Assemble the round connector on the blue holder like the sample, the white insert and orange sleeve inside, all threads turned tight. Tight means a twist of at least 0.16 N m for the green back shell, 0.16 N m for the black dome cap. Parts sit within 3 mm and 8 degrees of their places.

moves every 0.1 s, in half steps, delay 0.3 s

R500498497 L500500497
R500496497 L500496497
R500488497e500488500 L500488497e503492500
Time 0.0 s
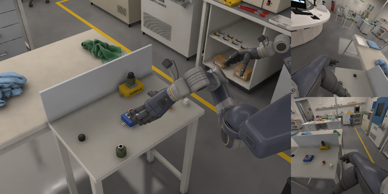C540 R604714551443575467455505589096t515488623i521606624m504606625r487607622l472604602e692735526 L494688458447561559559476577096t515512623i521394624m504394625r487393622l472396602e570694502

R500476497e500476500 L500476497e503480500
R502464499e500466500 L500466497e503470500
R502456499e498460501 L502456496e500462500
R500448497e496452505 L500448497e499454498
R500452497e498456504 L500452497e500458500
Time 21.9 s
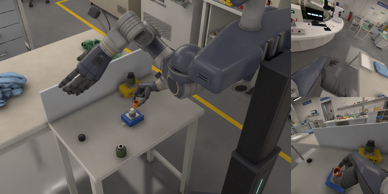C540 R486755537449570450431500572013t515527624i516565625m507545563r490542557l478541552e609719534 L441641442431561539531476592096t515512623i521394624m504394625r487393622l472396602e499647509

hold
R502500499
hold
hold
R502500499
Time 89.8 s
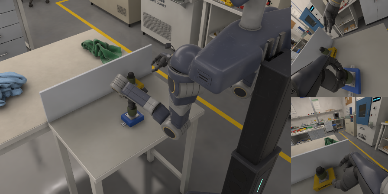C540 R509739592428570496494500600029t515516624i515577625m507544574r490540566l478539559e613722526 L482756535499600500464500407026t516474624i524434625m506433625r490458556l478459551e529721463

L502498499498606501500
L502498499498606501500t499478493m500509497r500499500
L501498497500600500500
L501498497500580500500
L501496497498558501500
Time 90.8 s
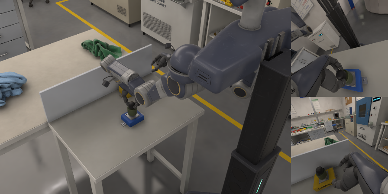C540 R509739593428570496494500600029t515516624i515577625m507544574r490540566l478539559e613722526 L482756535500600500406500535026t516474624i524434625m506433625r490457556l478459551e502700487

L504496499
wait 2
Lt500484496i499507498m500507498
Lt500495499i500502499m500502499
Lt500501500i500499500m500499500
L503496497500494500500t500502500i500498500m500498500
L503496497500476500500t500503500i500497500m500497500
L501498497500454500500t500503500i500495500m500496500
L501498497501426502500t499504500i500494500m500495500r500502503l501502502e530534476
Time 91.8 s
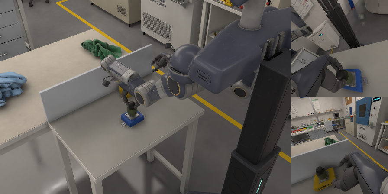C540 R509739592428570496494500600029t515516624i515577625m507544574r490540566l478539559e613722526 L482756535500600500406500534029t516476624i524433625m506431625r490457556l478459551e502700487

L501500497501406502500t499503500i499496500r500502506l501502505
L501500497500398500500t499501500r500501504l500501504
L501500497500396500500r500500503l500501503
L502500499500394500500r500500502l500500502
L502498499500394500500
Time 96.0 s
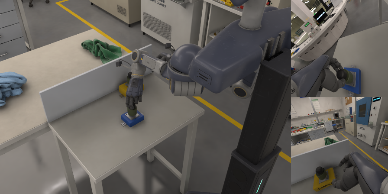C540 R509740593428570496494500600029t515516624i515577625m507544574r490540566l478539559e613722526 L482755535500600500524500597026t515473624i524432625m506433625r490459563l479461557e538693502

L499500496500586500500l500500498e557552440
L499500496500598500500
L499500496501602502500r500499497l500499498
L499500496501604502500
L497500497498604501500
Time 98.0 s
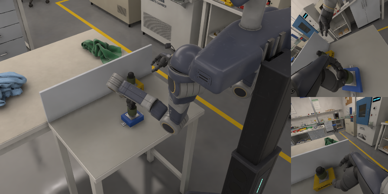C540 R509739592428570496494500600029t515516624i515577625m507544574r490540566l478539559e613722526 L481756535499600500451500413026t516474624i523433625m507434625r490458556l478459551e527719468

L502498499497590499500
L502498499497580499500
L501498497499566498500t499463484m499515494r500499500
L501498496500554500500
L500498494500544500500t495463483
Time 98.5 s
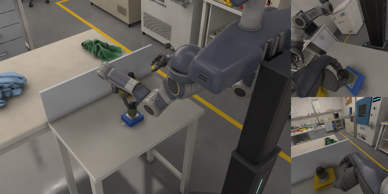C540 R509739592428570496494500600029t515516624i515577625m507544574r490540566l478539559e613722526 L482756536500600500401500486026t519474624i523432625m506435625r490458556l478459551e510708482

L501498496500536500500t494464484i498520493
L501498496500528500500
L501498496498522501500t492464485i499521493
hold
L501498496500504500500t491465484
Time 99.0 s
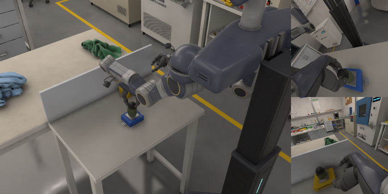C540 R509739593428570496494500600029t515516624i515577625m507544574r490540566l478539559e613722526 L482756536500600501405500530024t522473624i523431625m505435625r490457556l478459551e503701488

hold
Lt490465484i497520493
Lt496477492i498513496m501510496
Lt498494499i500503499m500502499
Lt500501500i500499500m500499500
L500498494500500500500t499502500i500498500m500497500
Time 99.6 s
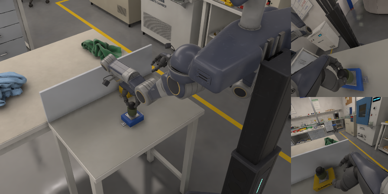C540 R509739593428570496494500600029t515516624i515577625m507544574r490540566l478539559e613722526 L482756536500600501407500536025t522473624i524432625m505435625r490457556l478459551e503699489

L501498496500498500500t499503500i500497500m500497500
L501498497500496500500t499505500i500495500m500495500r500500501l500500501
L501498497500490500500t496514500i500488500m501485500r500502503l500500503
L501498497500472500500t495513500i499490500r500503504l500501503e511510496
L501496497500450500500t495509500m501491500r500503505l501502505
L501496497500430500500t497503500r500501506l501501503
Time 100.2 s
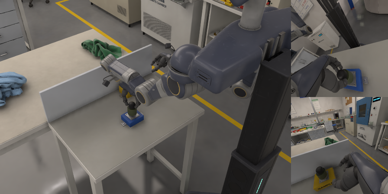C540 R509739592428570496494500600029t515516624i515577625m507544574r490540566l478539559e613722526 L482756535500600500406500534035t521478624i525426626m505430625r490457557l478459551e503700489

L501496497500416500500t498500500l500500503
L501496496500410500500r500499503l500500502
L501496496500414500500m501500500
L501496497500430500500r500500501l501500501
L501492497500450500500l501500501
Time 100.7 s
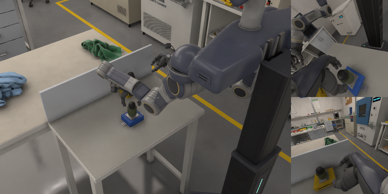C540 R509739592428570496494500600029t515516624i515577625m507544574r490540566l478539559e613722526 L482755535500600500403500475057t515489624i524418625m506418625r490460564l478460557e509707483

L501474497500474500500
L497456497500488500500
L488442489500484500500l500501501
L476438478500476500500
L466444467500470500500e498496507
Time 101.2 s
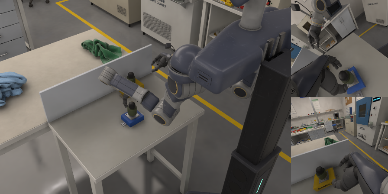C540 R509739592428570496494500600029t515516624i515577625m507544574r490540566l478539559e613722526 L481751535500600500427500432056t515489624i524418625m507418625r490460566l479460559e519715476

L456456459500466500500
L451466457500466500500
L448474456500466500500
L448478456500466500500
L448480454498466501500
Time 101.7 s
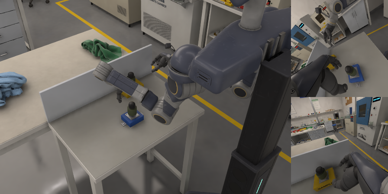C540 R509739592428570496494500600029t515516624i515577625m507544574r490540566l478539559e613722526 L472737527500600501448500415056t515489624i524418625m507418625r490460566l479461560e519714477

L448482454498468501500
L451484459500470500500
L463488468500476500500
L476490476500484500500
L488494487
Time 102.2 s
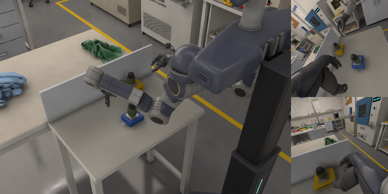C540 R509739592428570496494500600029t515516624i515577625m507544574r490540566l478539559e613722526 L457731515500600500477500403056t515489624i524418625m507418625r490460566l479461560e514713476

L499498496
hold
hold
hold
hold
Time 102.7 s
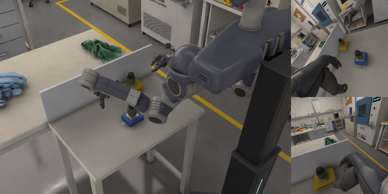C540 R509739592428570496494500600029t515516624i515577625m507544574r490540566l478539559e613722526 L452730511500600500487500401056t515489624i524418625m507418625r490460566l479461560e512713476

L502500499
L502502499
hold
hold
hold
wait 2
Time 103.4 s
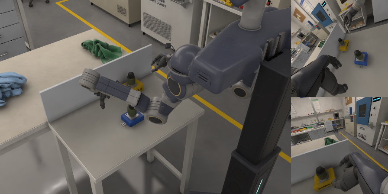C540 R509739592428570496494500600029t515516624i515577625m507544574r490540566l478539559e613722526 L453730511500600500487500401056t515489624i524418625m507418625r490460566l479461560e512713476

hold
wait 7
L502498499500498500500
Le502496508
hold
hold
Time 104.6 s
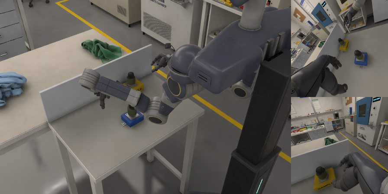C540 R509739592428570496494500600029t515516624i515577625m507544574r490540566l478539559e613722526 L453730511500600500487500401056t515489624i524418625m507418625r490460566l479461560e512713476

done
